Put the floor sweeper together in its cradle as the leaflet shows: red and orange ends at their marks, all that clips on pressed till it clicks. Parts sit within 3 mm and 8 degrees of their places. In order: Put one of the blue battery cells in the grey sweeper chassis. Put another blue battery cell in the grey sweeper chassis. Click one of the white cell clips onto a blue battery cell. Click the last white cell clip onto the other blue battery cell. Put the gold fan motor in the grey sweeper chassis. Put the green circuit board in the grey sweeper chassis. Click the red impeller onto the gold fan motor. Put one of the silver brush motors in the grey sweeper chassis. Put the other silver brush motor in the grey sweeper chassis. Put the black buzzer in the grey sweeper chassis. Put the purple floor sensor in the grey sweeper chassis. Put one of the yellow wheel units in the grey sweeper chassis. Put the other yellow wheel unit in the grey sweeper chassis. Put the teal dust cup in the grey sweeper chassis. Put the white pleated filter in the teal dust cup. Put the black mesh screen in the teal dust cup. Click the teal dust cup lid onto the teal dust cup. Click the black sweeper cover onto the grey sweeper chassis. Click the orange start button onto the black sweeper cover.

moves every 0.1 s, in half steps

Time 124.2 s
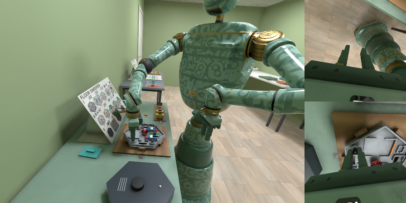C522 R482616399501600502478499598015e492532464 L571600389502600501484499599032e619527338

R503516501
R504506502
hold
R501500502
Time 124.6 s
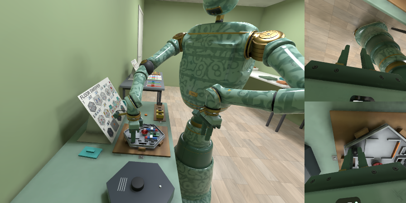C522 R483619399501600501478499598015e493533464 L571600389501600501484499599032e619527338

R500504500
R500510500
hold
R500502500
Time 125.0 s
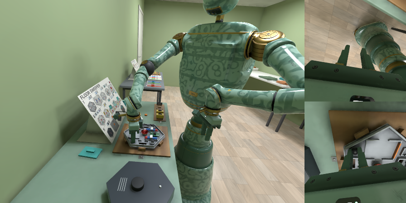C522 R483620399501600501478499598015e494534463 L571600389501600501484499599032e619527338

hold
hold
R500500500500500500510
R500500500500500500506
hold
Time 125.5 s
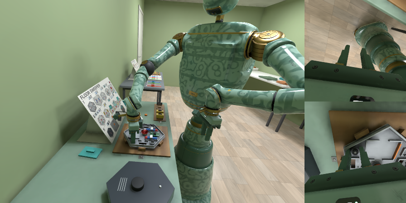C522 R483620399501600501478499598025e494534463 L571601389502600501484499599032e619527338

hold
R499488503500500500497
R499472506
R492462524498508501500
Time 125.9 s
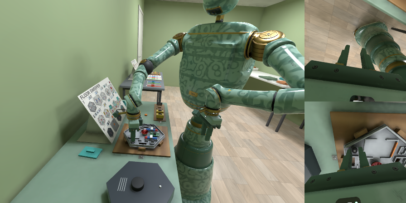C522 R482616400500600501479499598019e492533465 L571600389501600501484499599032e619527338

R481460555498518501500
R471462583499526503500e438472588
R466466598499532503500
R465468607501536502500
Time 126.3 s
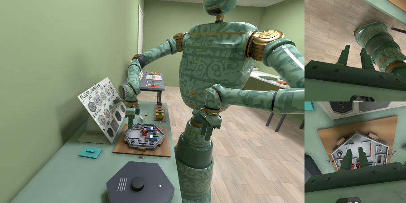C522 R476608418498600500499500600019e479527483 L571600389501600501484499599032e619527338

R463466608502536503500
R462466611502536503500
R462468611502536503500
R462468611502536503500
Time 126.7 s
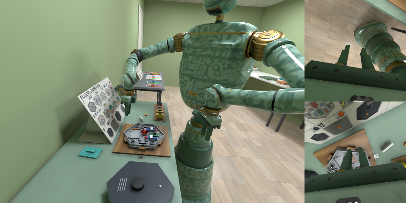C522 R468601442494600501526500597019e473521505 L571600389501600501484499599032e619527338

R462468611502536503500
R462466611502536503500
R462466611504536502500
R467470603504534502500
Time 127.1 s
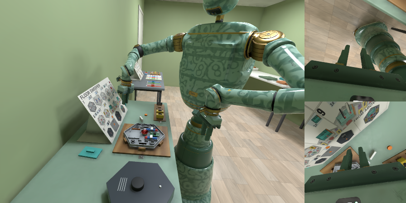C522 R460593465492600505550500587019e474513526 L571600389501600501484499599032e619527338

R471474591504530502500
R477478570504522502500
R484484549501516502500
R491492530501510502500
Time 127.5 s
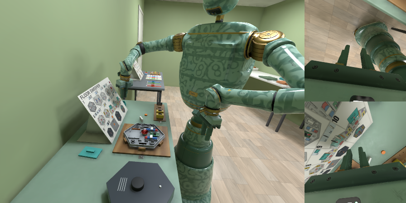C522 R455589478491599507563500578019e478508538 L571600389501600501484499599032e619527338

R496496512
R499498503
hold
hold
B499497497
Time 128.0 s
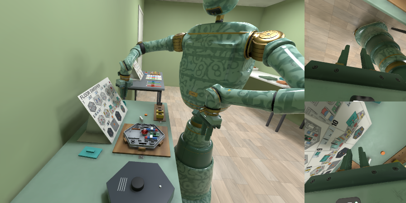C522 R455589479491599507564500577019e478508539 L571600389501600501484499599032e619527338

B498489487
B496478474
B495469463
B494465458
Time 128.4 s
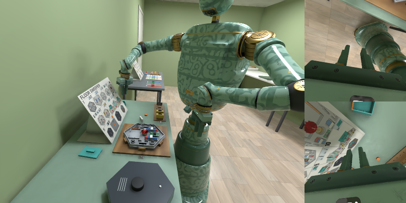C522 R453589492491599508568500574019e480508555 L564601396501600501490499599032e606527344

B493465458
B494470464
B496479474
B498490487
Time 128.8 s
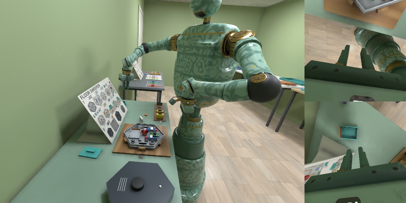C522 R451589523493599509576500565019e485508578 L549600414502600501502499600032e587527355

R501498494
hold
hold
hold
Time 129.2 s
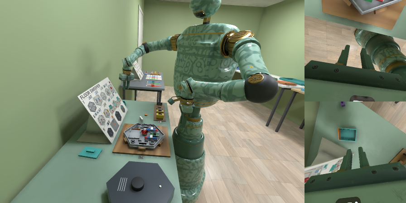C522 R451589524493599509577500564019e485508579 L549601414502600501503499600032e586527356

R489510512500500500517
R478522521
R464534533
R453544545
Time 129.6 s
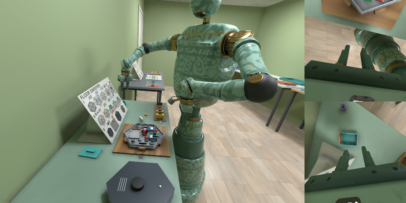C522 R446594528493599509577499564036e485509579 L549600414502600501503499600032e586527356

R442554554
R438560559
R435560561501500502500
R437558560
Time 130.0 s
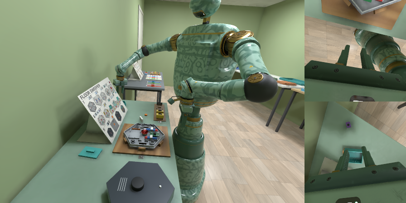C522 R433607540494599509577499564036e484515575 L549600414502600501503499600032e586527356

R444552553
R453544545
R464532533
R475520521
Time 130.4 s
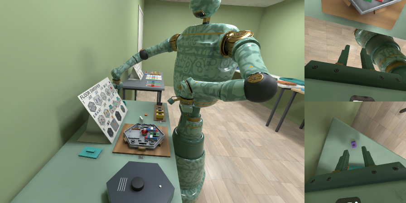C522 R424616549494599509577499564036e482522568 L549600414502600501503499600032e586527356

R488510510501500502500
hold
hold
hold
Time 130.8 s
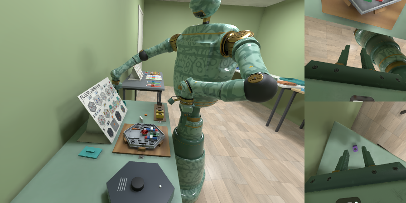C522 R421618551493599510577499564036e482523566 L549600414502600501503499600032e586527356

R502514499
R502530496501498502500
R502532496
R502524499
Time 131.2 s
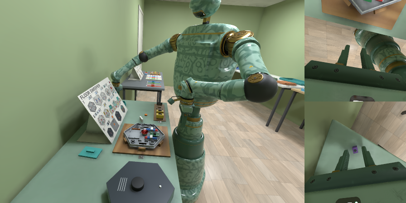C522 R422623551492599510576499565036e482526563 L549600414502600501503499600032e586527356

R500512500
R502504499
hold
hold
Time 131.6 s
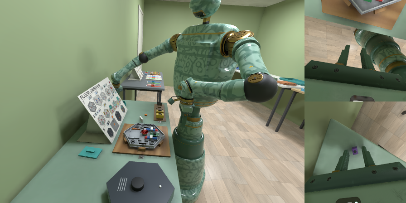C522 R422625551492599510576499565036e482528562 L549600414502600501503499600032e586527356

hold
hold
R500500500502500499464
hold
R500498500500500500500
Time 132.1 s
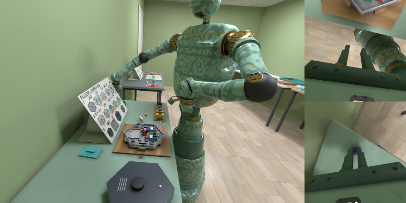C522 R422625551493599511576499565013e482528561 L549600414502600501503499600032e586527356

hold
hold
hold
R500488500
R500468500
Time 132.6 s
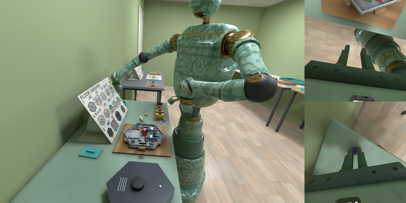C522 R422624551493599510576499565013e482527562 L549600414502600501503499600032e586527356

R502442496
R507418488500498500500e501444545
R515404476499494498500e502438547
R525398458499492498500
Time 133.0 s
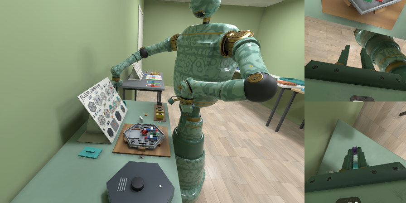C522 R423608548492599510575500566013e482516572 L549600414502600501503499600032e586527356

R537408435499488498500
R547428412501482497500
R555454397501480497500
R558476391501478497500
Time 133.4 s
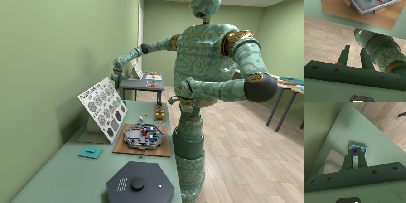C522 R432592531491599509566499575013e482510575 L549600414502600501503499600032e586527356

R560492387499476498500
R562498386500476500500
R560498387500478500500e472510442
R560500387500478500500
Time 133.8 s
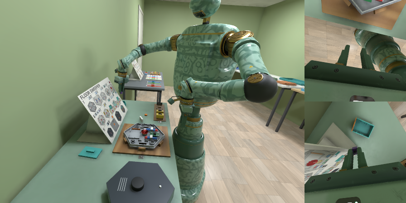C522 R445591507489599508552499585013e477512565 L549600414502600501503499600032e586527356

R561500389499476498500
R561500389499476498500
R561498389500476500500
R561498389500478500500
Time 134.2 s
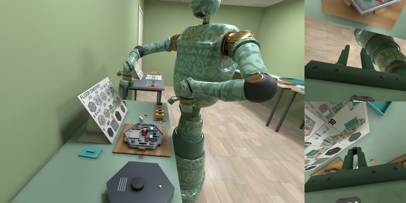C522 R458591482488599506536499593013e472516548 L549600414502600501503499600032e586527356

R561500389500478500500
R561500389500478500500
R559504390500478500500
R560512391500478500500
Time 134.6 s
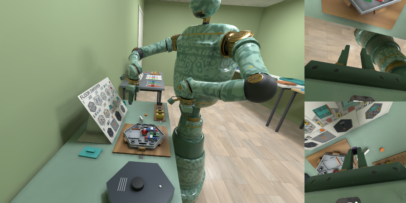C522 R471592458488599505521498598013e472519525 L549600414502600501503499600032e586527356

R558530398498478501500
R551554407498480501500
R540572429497484499500
R527580454497490499500
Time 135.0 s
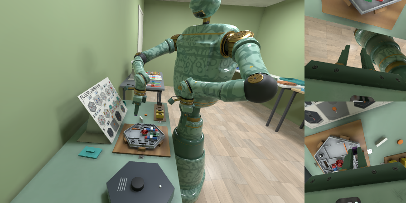C522 R482602438488599503506497600013e480527505 L549600414502600501503499600032e586527356

R514572477498494501500
R505554492
R500534500
hold
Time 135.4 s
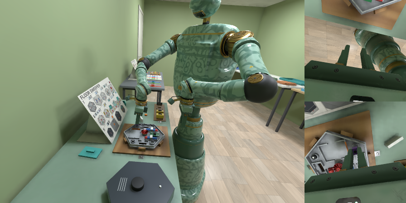C522 R484614435488599503504498600013e486534501 L549600414502600501503499600032e586527356

R498504501
hold
hold
R499506503498500501500
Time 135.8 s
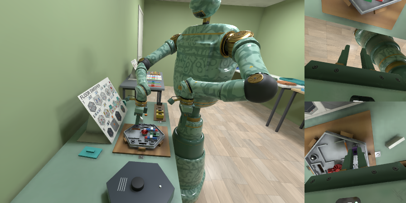C522 R484615435488599502504498600013e486534501 L549600414502600501503499600032e586527356

R499514506497500502500
hold
R501504502
R503500501
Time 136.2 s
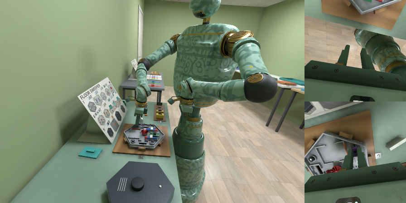C522 R484617435487599501504500600013e487535502 L549600414502600501503499600032e586527356

R503502501
R500506500
R498510501
hold
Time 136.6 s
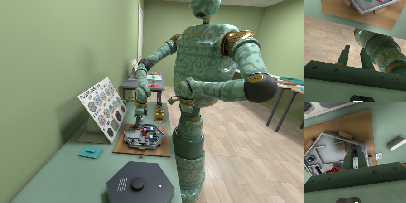C522 R484618435487599501504500600013e487536502 L549600414502600501503499600032e586527356

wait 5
R499502503
hold
hold
R501500502501500502516
hold
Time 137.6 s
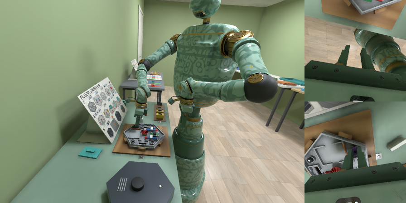C522 R484618436486599501504500600015e487536502 L549600414502600501503499600032e586527356

hold
R500500500
R502492503
R508476512
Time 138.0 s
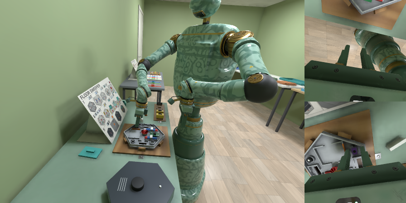C522 R484617436486599501504499600029e487536502 L549600414502600501503499600032e586527356

R522472531499500498500
R540478558499500496500e472488552
R556486578500500493500
R565492592501500490500
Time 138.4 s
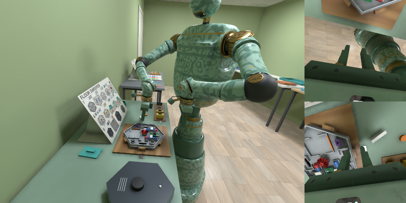C522 R494613449489599500503500600029e481534513 L549600414502600501503499600032e586527356

R572498599501500490500
R572500603502500492500
R571500602502500492500
R574502602501498490500
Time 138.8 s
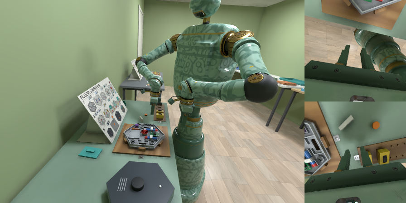C522 R509612471495600500503500600029e479535530 L549600414502600501503499600032e586527356

R568500594502498492500
R559500583502500492500
R547500565
R532500546501500497500
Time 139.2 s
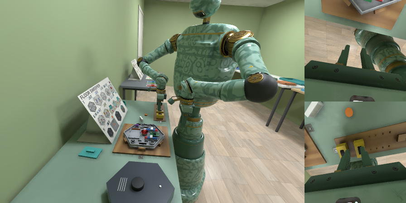C522 R520612487500600500503500600029e481536543 L549600414502600501503499600032e586527356

R519500526501498497500
R509500511
hold
hold
hold
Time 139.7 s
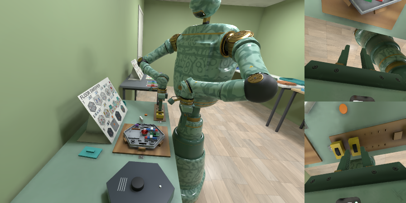C522 R522612489501600500502500600029e482536546 L549600414502600501503499600032e586527356

R500500500500500500517
hold
hold
hold
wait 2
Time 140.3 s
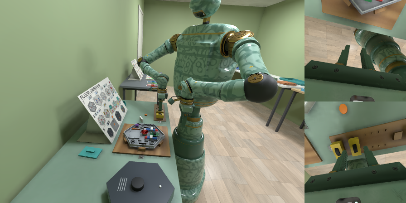C522 R522612489501600500502500600046e482536546 L549600414502600501503499600032e586527356

R501508502500502500500
R501526502
R500534500501502502500
R500532500
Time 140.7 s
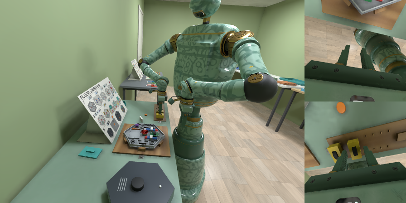C522 R522617489500600501504499600046e483539545 L549600414502600501503499600032e586527356

R500522500
hold
hold
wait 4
R499498498
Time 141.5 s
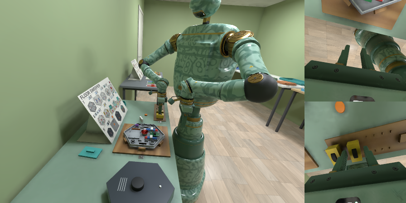C522 R522619489500600501504499600046e484540545 L549600414502600501503499600032e586527356

hold
hold
hold
R501500502500500500460
R501500502500500500460
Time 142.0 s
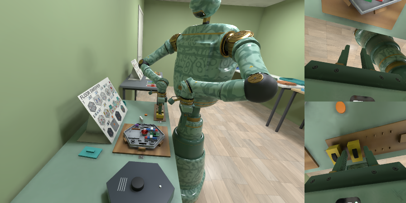C522 R522619489500600501504499600037e484540545 L549600414502600501503499600032e586527356

R502500499500500500463
hold
R500500500
hold
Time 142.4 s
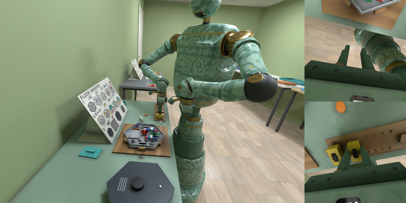C522 R522619489500600501504499600029e484540545 L549600414502600501503499600032e586527356

R500488500
R499468498
R494450483
R480440458
